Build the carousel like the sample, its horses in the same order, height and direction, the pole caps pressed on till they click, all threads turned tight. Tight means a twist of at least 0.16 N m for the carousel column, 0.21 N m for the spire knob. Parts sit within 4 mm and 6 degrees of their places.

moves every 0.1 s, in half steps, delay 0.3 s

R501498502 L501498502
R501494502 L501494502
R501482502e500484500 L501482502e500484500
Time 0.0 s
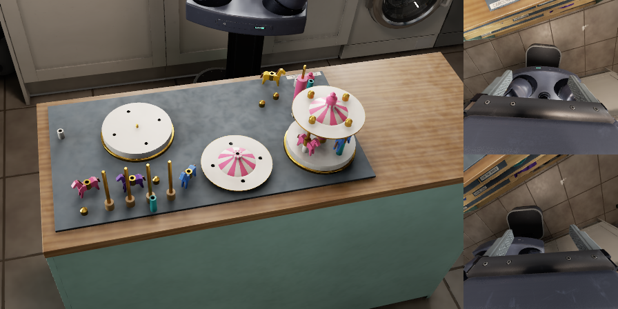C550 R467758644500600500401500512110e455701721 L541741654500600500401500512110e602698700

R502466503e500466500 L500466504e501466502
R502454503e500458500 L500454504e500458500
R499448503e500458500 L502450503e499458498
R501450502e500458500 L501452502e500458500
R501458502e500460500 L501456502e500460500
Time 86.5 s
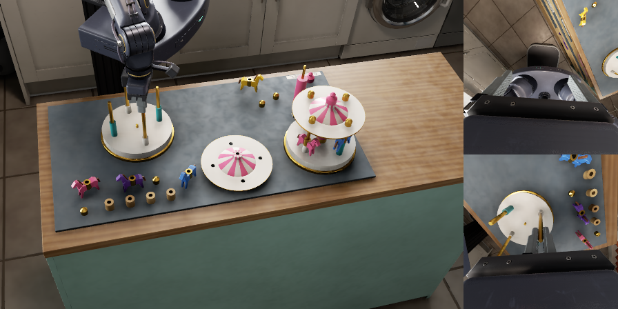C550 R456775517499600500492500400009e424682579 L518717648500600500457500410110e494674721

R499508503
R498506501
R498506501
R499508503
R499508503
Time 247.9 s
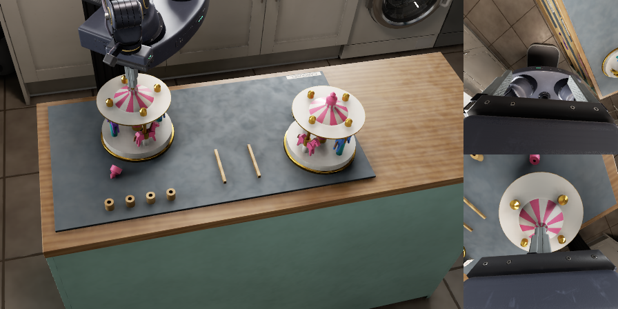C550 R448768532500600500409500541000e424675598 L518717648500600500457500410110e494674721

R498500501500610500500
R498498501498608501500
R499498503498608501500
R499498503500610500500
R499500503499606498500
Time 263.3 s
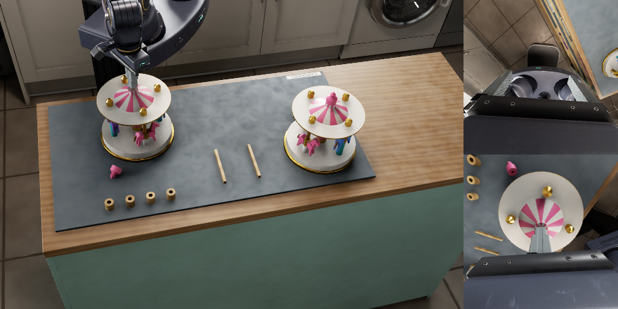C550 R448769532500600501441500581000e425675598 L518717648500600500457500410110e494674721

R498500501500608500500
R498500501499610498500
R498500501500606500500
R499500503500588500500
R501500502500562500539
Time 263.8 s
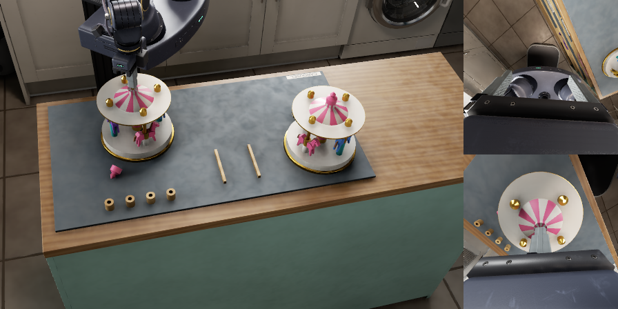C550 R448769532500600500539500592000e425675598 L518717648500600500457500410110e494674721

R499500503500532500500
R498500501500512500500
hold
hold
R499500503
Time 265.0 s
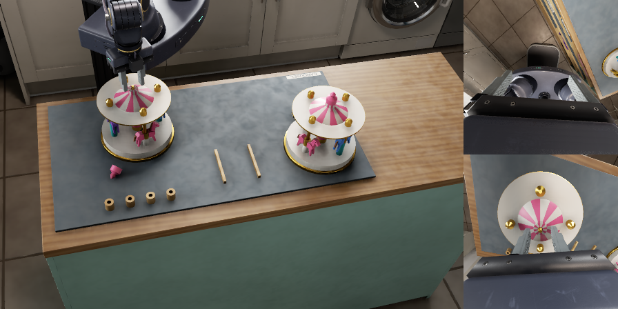C550 R449769532500600500584500554039e426674598 L518717648500600500457500410110e494674721

R499498503499406498500
R499498503499396498500
R499498503500396500500
R498500501500396500500
R498500501500396500500
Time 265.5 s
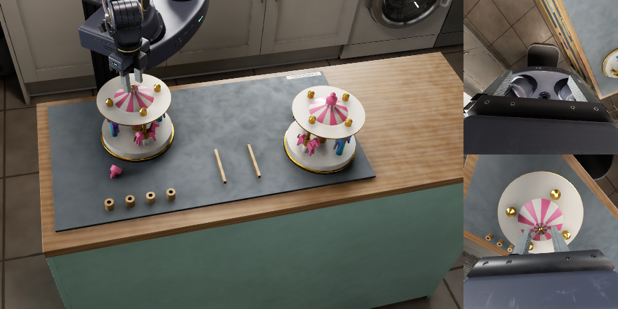C550 R448769532500600500546500589039e425675598 L518717648500600500457500410110e494674721

R499498503500396500500
R499498503500394500500
R499498503500394500500
R498498501500396500500
R498498501500396500500
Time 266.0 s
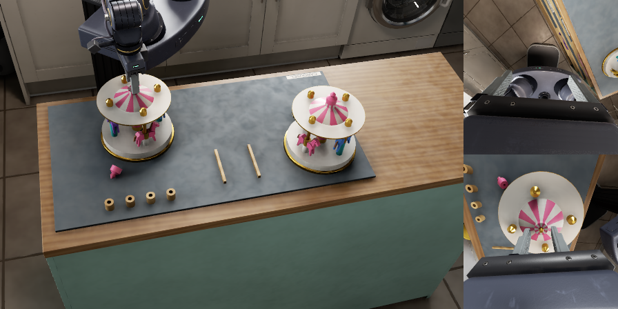C550 R449769532500600500452500588039e424675598 L518717648500600500457500410110e494674721

R499498503500394500500e505500501
R499498503500396500500
R499500503500400500500
R499500503499416498500
R498498501500440500461
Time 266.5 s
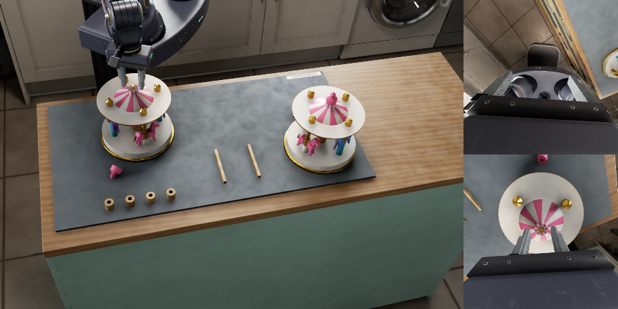C550 R449769532500600501400500507039e424675598 L518717648500600500457500410110e494674721

R498498501500468500500
hold
hold
R499498503500500500500
hold
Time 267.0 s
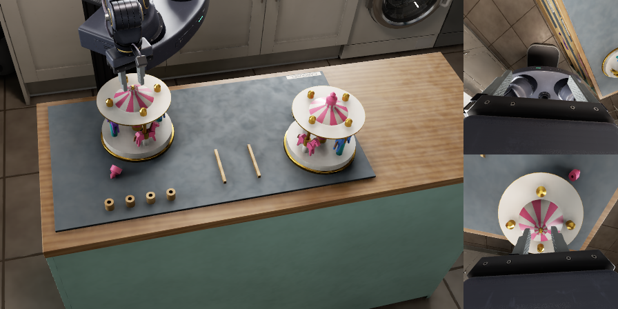C550 R448769532500600500417500444039e424675598 L518717648500600500457500410110e494674721

hold
hold
R499498503500504500500
R499498503500518500500
R499498503500538500500
R499498503500562500500
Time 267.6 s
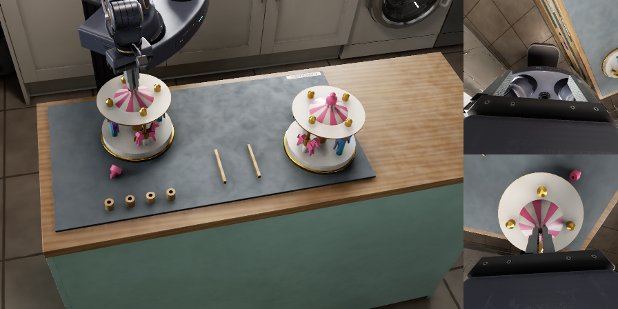C550 R448769532500600501417500444006e424675598 L518717648500600500457500410110e494674721

R499498503500580500500
R499498503500586500500
R501498502500584500500
R501498502499572498500
R499502503499554498500
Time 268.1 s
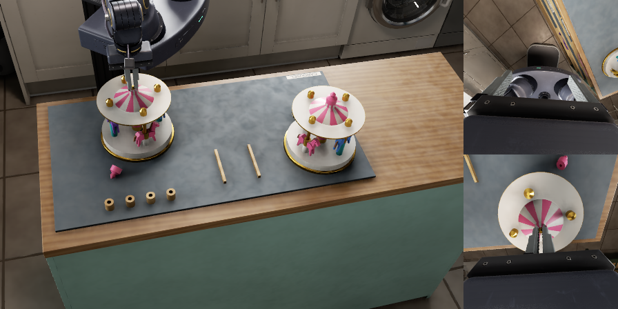C550 R448769532500600501401500484006e424675598 L518717648500600500457500410110e494674721

R498502501500542500500
R498502501500524500500
hold
R498502501500500500500
hold
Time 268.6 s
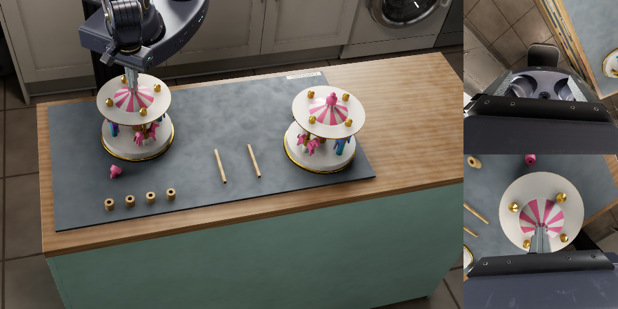C550 R449769532500600500410500543000e424675598 L518717648500600500457500410110e494674721

hold
R498498501500500500500
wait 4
R499488503
R498480501500500500540
R497484495502500499540
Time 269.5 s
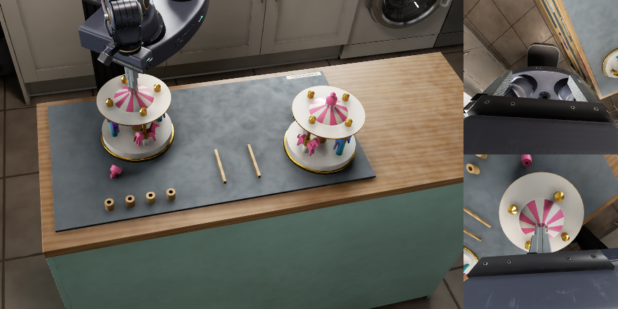C550 R449769532501600500412500547000e424675598 L518717648500600500457500410110e494674721

R494494483503500498540
R485498456507500496540
R476500430510502494540
R471516407515502491532
R467534396518502491500
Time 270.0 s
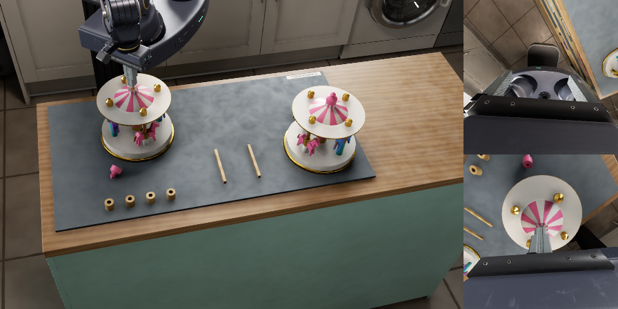C550 R448766530501600502412500547006e424675597 L518717648500600500457500410110e494674721

R465562397516504492500
R470582413514504492500
R479598438510502494500e484582409
R488604465e485568434
R496598486500500500500
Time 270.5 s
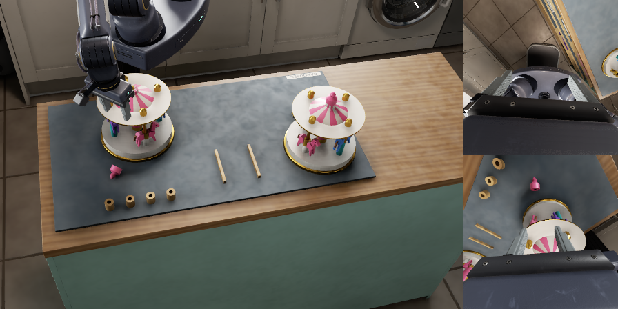C550 R440773506509598516413500549052e421688569 L518717648500600500457500410110e494674721

R501586497
R499562503
R499536503
R499514503
R499504503
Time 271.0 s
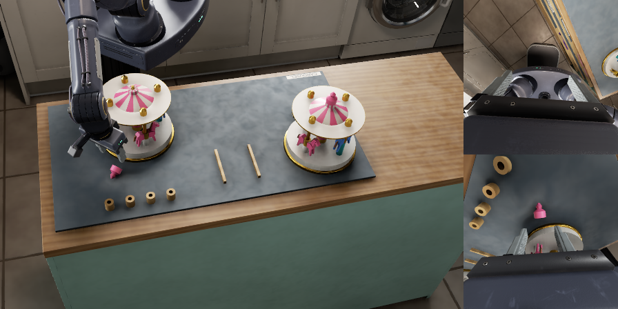C550 R437800496512597521413500550052e419706551 L518717648500600500457500410110e494675721

hold
hold
hold
hold
R498496504
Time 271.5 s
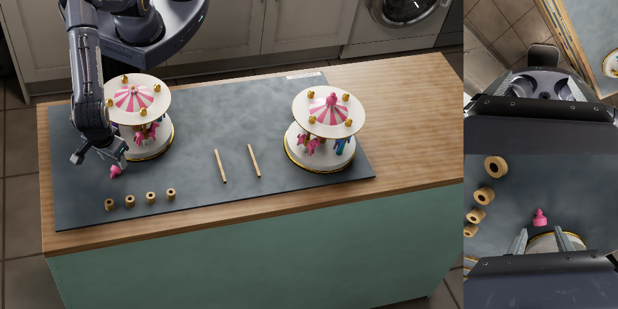C550 R437806496512597521413500550052e419708550 L518717648500600500457500410110e494675721

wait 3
R500508504499496498500
R502520503499492498500
R501532502500492500500
R498536501
R499530503
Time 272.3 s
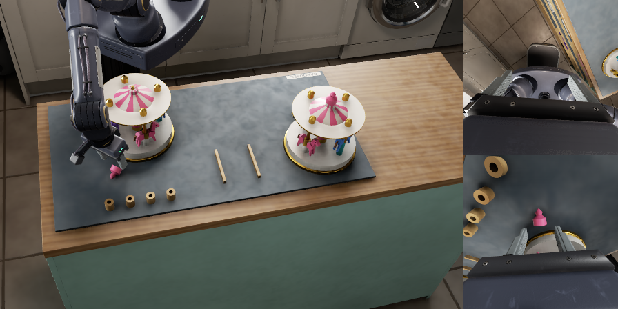C550 R437806496512597521413500549052e419708550 L518717648500600500457500410110e494674721

R499520503
hold
hold
R501498502500500500460
R501498502500500500460
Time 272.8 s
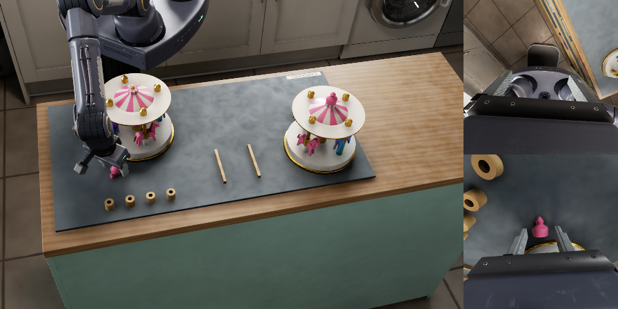C550 R437815496511597521411500546052e419712547 L518717648500600500457500410110e494675721

R499498503500500500460
R499498503500500500460
R499498503499500498464
hold
R499498503500500500500
